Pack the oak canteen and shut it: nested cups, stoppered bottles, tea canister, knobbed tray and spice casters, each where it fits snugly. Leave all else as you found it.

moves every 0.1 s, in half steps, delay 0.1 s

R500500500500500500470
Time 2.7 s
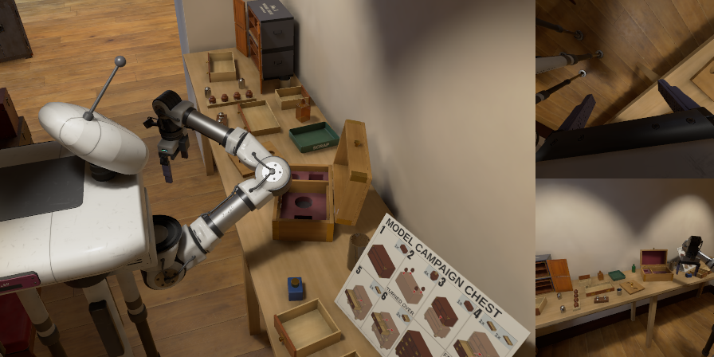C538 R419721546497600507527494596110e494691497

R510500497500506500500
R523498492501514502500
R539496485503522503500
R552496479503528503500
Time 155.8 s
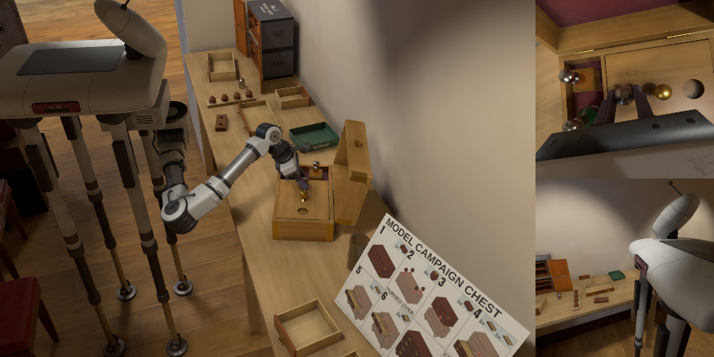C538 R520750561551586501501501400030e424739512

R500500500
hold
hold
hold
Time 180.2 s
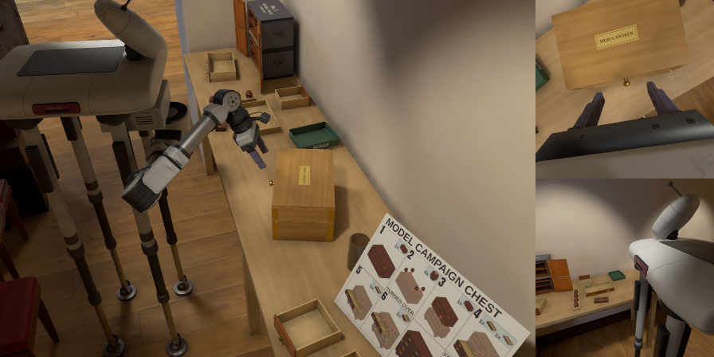C538 R486722560546589495491499400082e400714511

R498484501
hold
hold
hold
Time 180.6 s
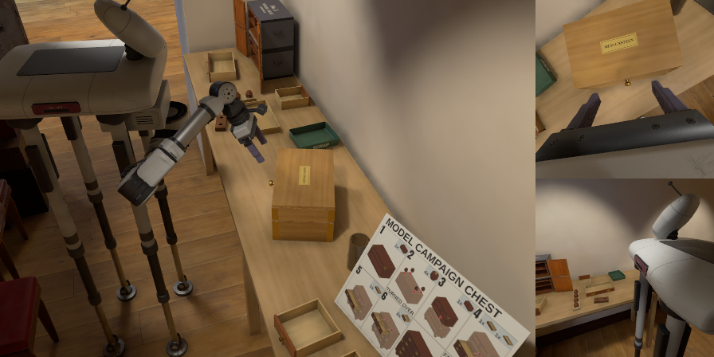C538 R485717561547588495491499400090e398710512

hold
hold
hold
hold
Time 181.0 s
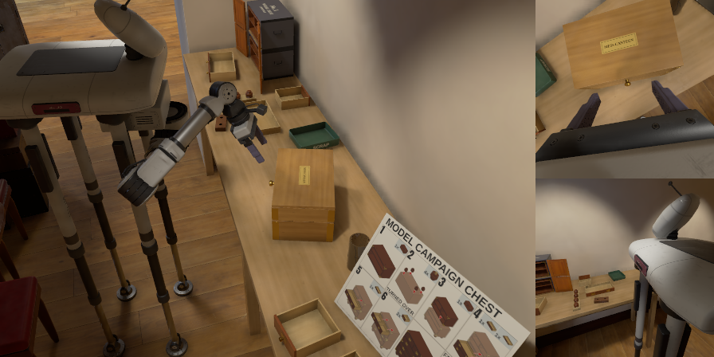C538 R485717561547588495491499400090e398710512

hold
hold
hold
hold
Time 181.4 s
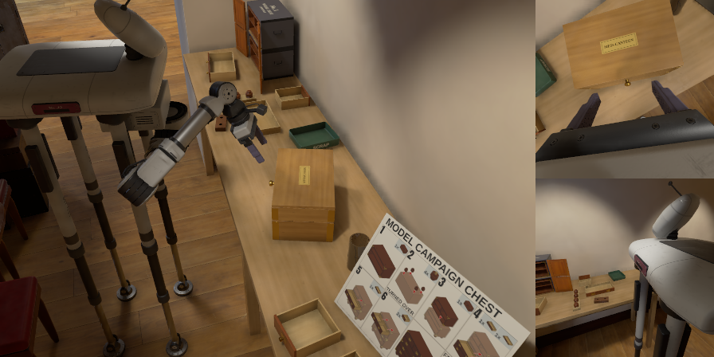C538 R485717561547588495491499400090e398710512

done
